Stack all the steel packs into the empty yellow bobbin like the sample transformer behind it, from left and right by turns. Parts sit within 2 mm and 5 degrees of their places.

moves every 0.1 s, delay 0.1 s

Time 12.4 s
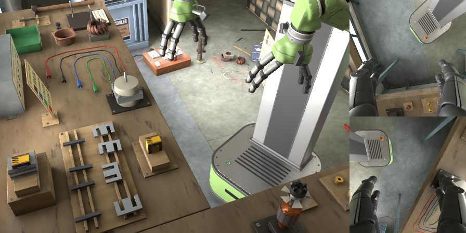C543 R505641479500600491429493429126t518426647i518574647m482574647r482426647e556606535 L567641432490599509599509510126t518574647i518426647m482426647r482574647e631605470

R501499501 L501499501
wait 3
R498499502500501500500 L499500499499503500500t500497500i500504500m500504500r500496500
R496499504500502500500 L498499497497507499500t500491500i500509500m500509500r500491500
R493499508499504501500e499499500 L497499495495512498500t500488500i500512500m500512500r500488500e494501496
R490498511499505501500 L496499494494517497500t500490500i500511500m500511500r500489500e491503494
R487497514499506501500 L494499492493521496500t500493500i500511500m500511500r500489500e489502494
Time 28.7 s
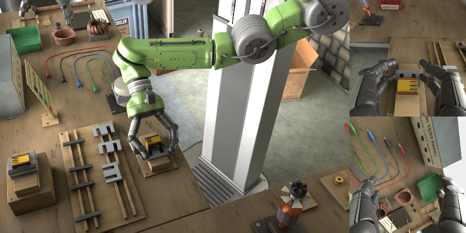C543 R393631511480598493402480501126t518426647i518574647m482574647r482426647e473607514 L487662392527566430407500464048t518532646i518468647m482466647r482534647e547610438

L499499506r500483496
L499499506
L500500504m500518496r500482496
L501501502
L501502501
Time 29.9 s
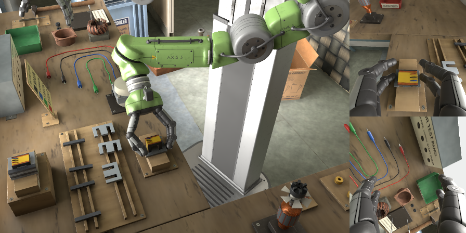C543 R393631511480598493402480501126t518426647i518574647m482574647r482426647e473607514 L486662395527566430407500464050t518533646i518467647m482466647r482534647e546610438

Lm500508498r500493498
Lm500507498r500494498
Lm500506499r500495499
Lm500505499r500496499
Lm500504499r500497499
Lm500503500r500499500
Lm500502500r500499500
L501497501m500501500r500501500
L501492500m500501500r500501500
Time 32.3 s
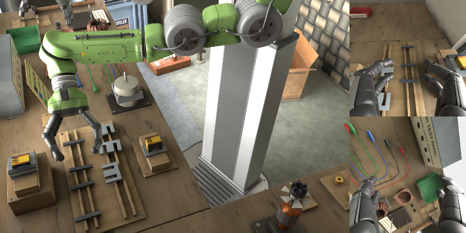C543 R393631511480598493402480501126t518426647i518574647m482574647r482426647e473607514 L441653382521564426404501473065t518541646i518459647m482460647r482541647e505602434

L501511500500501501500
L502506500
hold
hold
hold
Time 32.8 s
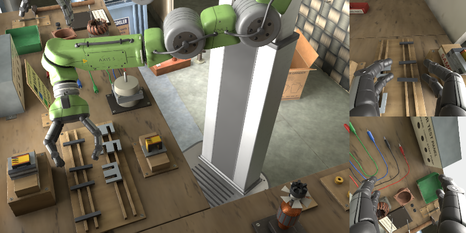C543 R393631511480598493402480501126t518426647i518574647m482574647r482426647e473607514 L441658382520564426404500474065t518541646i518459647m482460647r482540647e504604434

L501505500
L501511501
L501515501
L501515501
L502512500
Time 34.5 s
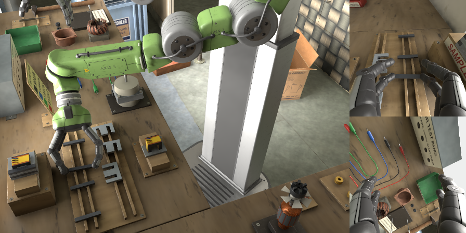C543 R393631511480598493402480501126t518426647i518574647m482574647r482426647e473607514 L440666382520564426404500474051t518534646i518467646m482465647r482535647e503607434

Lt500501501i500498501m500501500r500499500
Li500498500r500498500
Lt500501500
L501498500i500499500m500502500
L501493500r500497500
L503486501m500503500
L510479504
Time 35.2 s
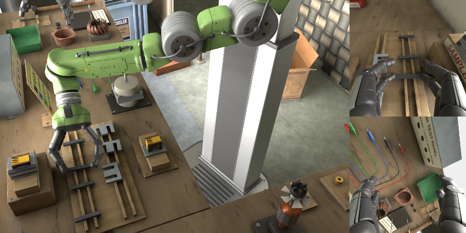C543 R393631511480598493402480501126t518426647i518574647m482574647r482426647e473607514 L440664382520564426403500474052t518534647i518466647m482464647r482535647e503606434

L518476509500499500500m500504499
L530484517500498500500r500496499
L541494524500497500500
L546499526500496499500
L547500527500495499500
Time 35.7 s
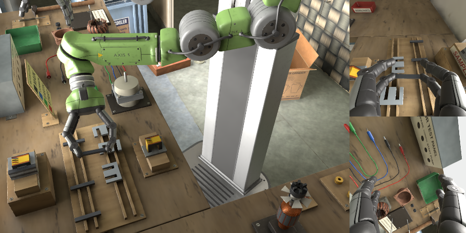C543 R393631511480598493402480501126t518426647i518574647m482574647r482426647e473607514 L452657389521565427404500472052t518534647i518466647m482465647r482535647e516607437

L547500527499495499500m500505500r500496500
L546500526499496499500
L540501523500496499500r500495500
L534503518500496499500m500505499
L524507509r500495499
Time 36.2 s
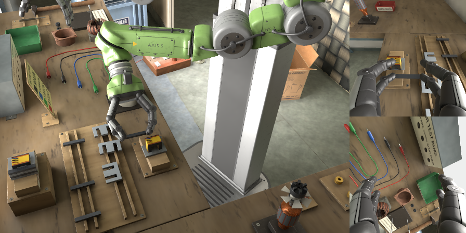C543 R393631511480598493402480501126t518426647i518574647m482574647r482426647e473607514 L475656403526564428406500466052t518534646i518466647m482465647r482535647e535608441

L515511501r500495499
L507510497m500505499r500494499
L504507497
L502503499
Lm500506499
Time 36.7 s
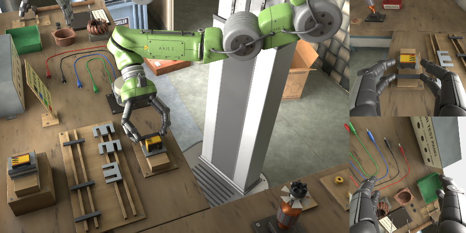C543 R393631511480598493402480501126t518426647i518574647m482574647r482426647e473607514 L482661405528564428407500464052t518534646i518466647m482465647r482535647e541609441

L501500500r500494499
hold
hold
L503500495r500493499
L505501491
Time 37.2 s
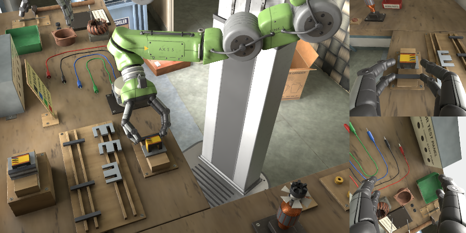C543 R393631511480598493402480501126t518426647i518574647m482574647r482426647e473607514 L482661405528564428407500464052t518534646i518466647m482465646r482535647e540610441

L506501491m500507499
L504501493
L503501496
L502502498
Lr500492498
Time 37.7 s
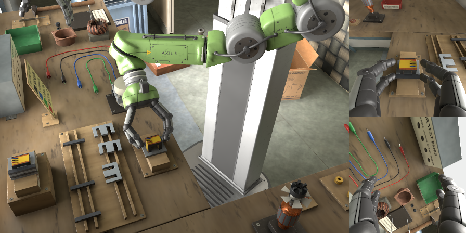C543 R393631511480598493402480501126t518426647i518574647m482574647r482426647e473607514 L484662401528564429407500464052t518534646i518466647m482465646r482535647e542611440

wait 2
Lt500503500i500497500m500504500r500496499
Lt500507500i500493500m500499500r500501500
Li500494500m500499500r500502500
Lm500498500r500502500
Lm500498500r500502500
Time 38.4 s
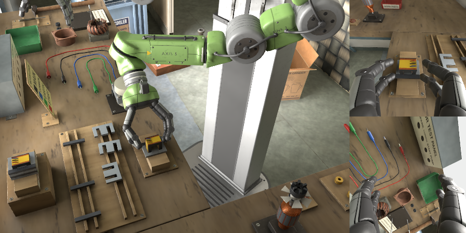C543 R393631511480598493402480501126t518426647i518574647m482574647r482426647e473607514 L484662401528564428407500464062t518539647i518461647m482464647r482536646e542611440

Lm500497500r500504500
Lm500496500
hold
L501499500
L501494500
L500488500
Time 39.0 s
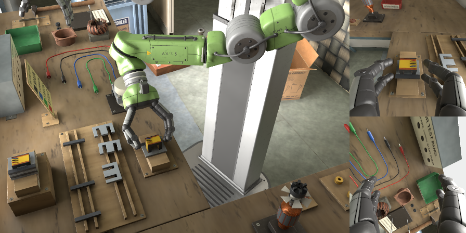C543 R393631511480598493402480501126t518426647i518574647m482574647r482426647e473607514 L484662401528564428407500464065t518540646i518460647m482460647r482540646e542611440

L497479500
L490474500
L477479499501501501500
L464488499502503501500
L457495499502504501500
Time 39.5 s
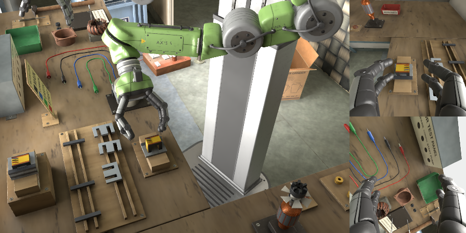C543 R393631511480598493402480501126t518426647i518574647m482574647r482426647e473607514 L478652401527565429406500465065t518540646i518460647m482460647r482540646e538606440

L456499499502504501500
L463504499502504501500
L473508499502503501500
L486512500
L495513500
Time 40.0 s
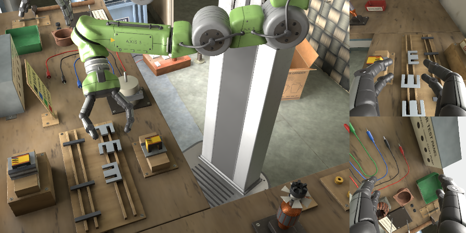C543 R393631511480598493402480501126t518426647i518574647m482574647r482426647e473607514 L456654400523567430405501470065t518540646i518460647m482460647r482540646e519606440

L500510500
L502506500500501501500
L502503500
hold
L501500500
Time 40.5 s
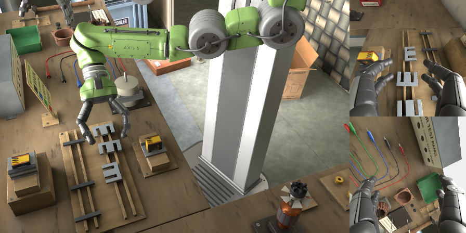C543 R393631511480598493402480501126t518426647i518574647m482574647r482426647e473607514 L456658400522567429404500471065t518540646i518460647m482460647r482540646e519608440

hold
L501500500
L502505500
L502511501
L502515501
L501515500
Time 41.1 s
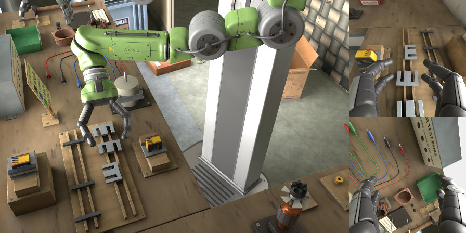C543 R393631511480598493402480501126t518426647i518574647m482574647r482426647e473607514 L456661400522568430404500471065t518540646i518460647m482460647r482540646e519609440

L501511500
L501506500
L501503500
hold
hold
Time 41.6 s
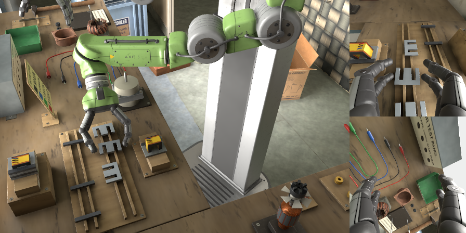C543 R393631511480598493402480501126t518426647i518574647m482574647r482426647e473607514 L456666400522567429404500471065t518540646i518460647m482460647r482540646e519611441

Lt500497500i500503500m500503500r500497501
Lt500495500i500505500m500505500r500495501
Lt500495500i500505500m500505500
Lt500495500i500505500m500505500r500495500
Lt500498500
Lt500492499i500513498m500513498r500487498
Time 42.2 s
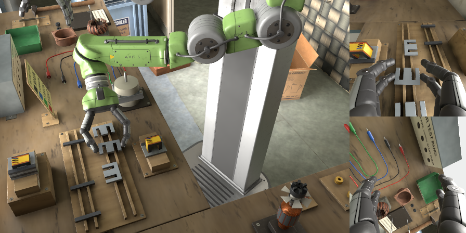C543 R393631511480598493402480501126t518426647i518574647m482574647r482426647e473607514 L456666400522568429404500471053t518534647i518465647m482464647r482535647e519611440

Lt500486497i500521495m500523495r500477494
Lt500487497i500519495m500523494r500477494
Lt500505501i500492502m500502500r500498500
Lm500503500
L502498500
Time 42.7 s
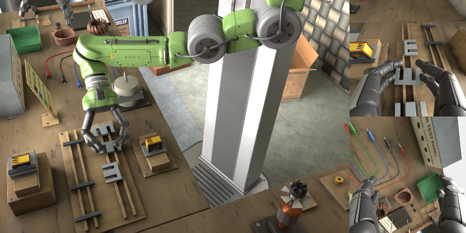C543 R393631511480598493402480501126t518426647i518574647m482574647r482426647e473607514 L456666400522568429404500471039t518529646i518474646m482465647r482535647e519611440

L502494500i500494501
L503488500m500505499r500496499
L511482502500499500500r500495499
L522480506500498500500m500506499
Re499499500 L536486510500497500500r500494499e529502501
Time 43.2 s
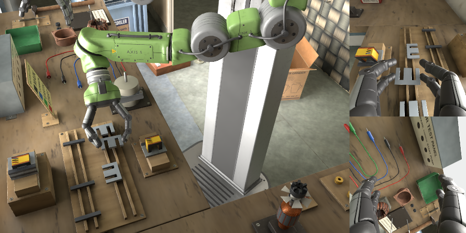C543 R393631511480598493402480501126t518426647i518574647m482574647r482426647e473607514 L459661401522568430404500470048t518532646i518468647m482465647r482535647e521610441

L545494512500496500500m500507499
L543499511499496500500r500493499
L536500508499496499500
L526502504m500508499
L518504499500498499500r500492499
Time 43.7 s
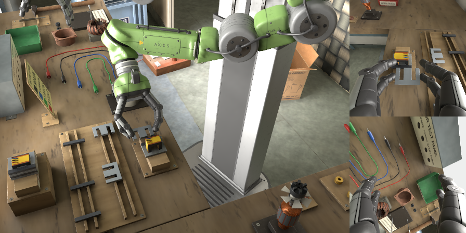C543 R393631511480598493402480501126t518426647i518574647m482574647r482426647e473606514 L479658406526568431406500465048t518532646i518468647m482465647r482535647e538611441

L511505496m500509499
L506503496r500491499
L503501498m500509499
Lr500490498
L501500500m500510499
Lr500490498
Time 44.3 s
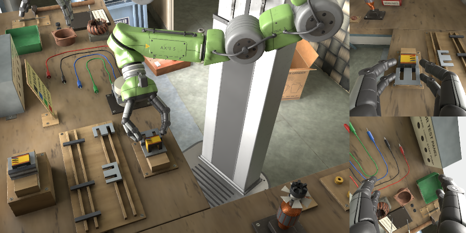C543 R393631511480598493402480501126t518426647i518574647m482574647r482426647e473606514 L482660405527567431407501464048t518532646i518468647m482466647r482534647e542611440

Lm500511498r500490498
L502500499r500489498
L502501497
L503501496m500512498
L503499496r500488498
L503499495m500512497
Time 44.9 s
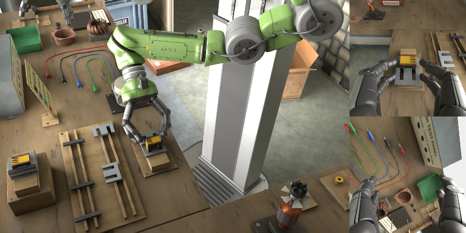C543 R393631511480598493402480501126t518426647i518574647m482574647r482426647e473606514 L483660404527567431407501464048t518532646i518468647m482466647r482534647e542612440

L503499494m500513497
L503500494r500487498
L503499495
L503499495m500513497
L503499495r500486497
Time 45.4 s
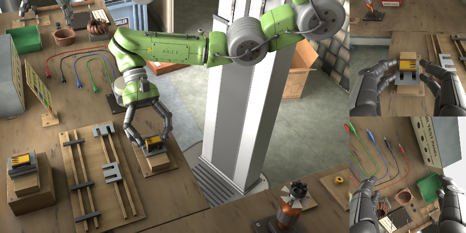C543 R393631511480598493402480501126t518426647i518574647m482574647r482426647e473606514 L484660401527567431407501464048t518532646i518468647m482466647r482534647e544612439

L504500495m500514497
L504500495r500485497
L503499495
L503499495
L502501497m500515497r500484497
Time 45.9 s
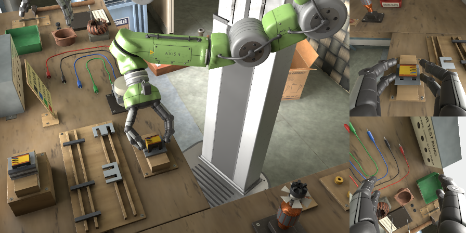C543 R393631511480598493402480501126t518426647i518574647m482574647r482426647e473606514 L485660398527567431407501464048t518532646i518468647m482466647r482534647e545613439

hold
L501501500
Lr500483497
Lm500516497
hold
Lr500483496
Lr500482496
Lm500517497
hold
Lr500482496
Lr500481496
Lm500518496
Lt500503500i500497500m500516497r500483496
Lt500508500i500491500m500510498r500490498
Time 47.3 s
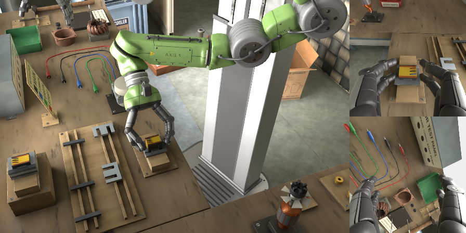C543 R393631511480598493402480501126t518426647i518574647m482574647r482426647e473606514 L485661398527567431407501464048t518532646i518468647m482466647r482534647e545613439

Lt500508500m500508498r500491498
Lm500507498r500492498
Lm500506498r500493498
Lm500505499r500495499
Lm500504499r500496499
Lm500503500r500497499
Lm500502500r500498500
Lm500501500r500499500
L501499500m500500501r500500501
L501493500m500499500r500501500
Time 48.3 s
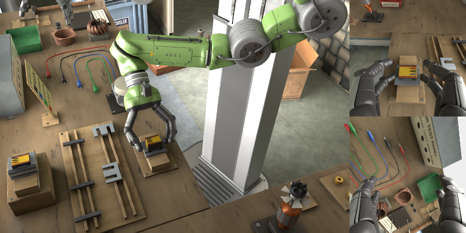C543 R393631511480598493402480501126t518426647i518574647m482574647r482426647e473606514 L485661398527567431407501464065t518540646i518460647m482465646r482535646e545613439

L501486499m500498500r500502500
L497478494m500498500r500503500
L492473486m500496500r500504500
L483479474499500500500
L475490464498500500500
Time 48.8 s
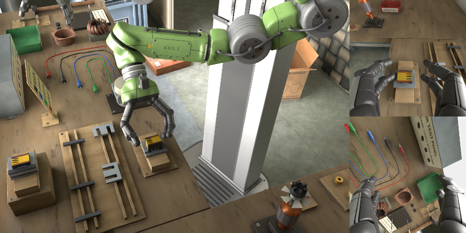C543 R393631511480598493402480501126t518426647i518574647m482574647r482426647e473606514 L483652395527567431407501464065t518540646i518460647m482462646r482538646e544610438

L471498457
L469500455498500500500
L469499455
L470499455498501500500
L470499455
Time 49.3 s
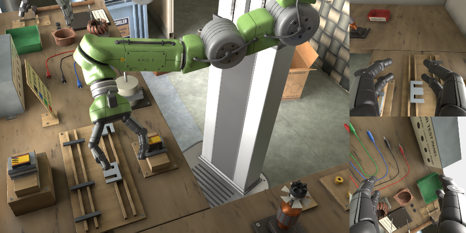C543 R393631511480598493402480501126t518426647i518574647m482574647r482426647e473606514 L468650372529565430407501463065t518540646i518460647m482460646r482540646e526610432

L470500456498501501500
L473504461498501501500
L478509468
L487514480
L495517491
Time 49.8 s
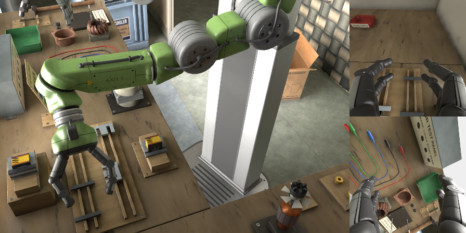C543 R393631511480598493402480501126t518426647i518574647m482574647r482426647e473606514 L453652350529563428407501463065t518540646i518460647m482460646r482540646e508605421

L500514499
L501508501
L501504501
hold
hold
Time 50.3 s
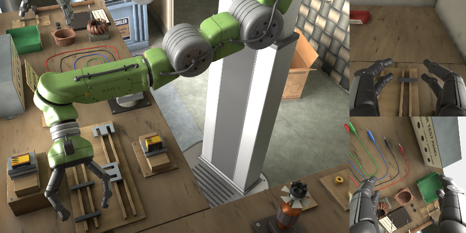C543 R393631511480598493402480501126t518426647i518574647m482574647r482426647e473606514 L452658348528563428407500464065t518540646i518460647m482460646r482540646e506607420

L501506500
L502512501
L502515501e497499499
L501515501e496498499
L501511500e496501499
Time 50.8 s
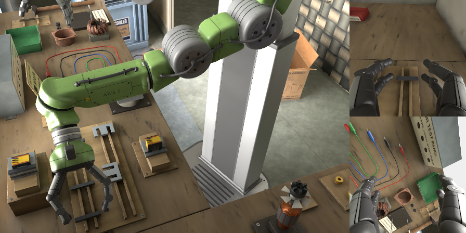C543 R393631511480598493402480501126t518426647i518574647m482574647r482426647e473606514 L452662348528563428407500464065t518540646i518460647m482460646r482540646e505607419

L501508500
L501503500
hold
hold
Lt500495500i500505500m500505500r500495500
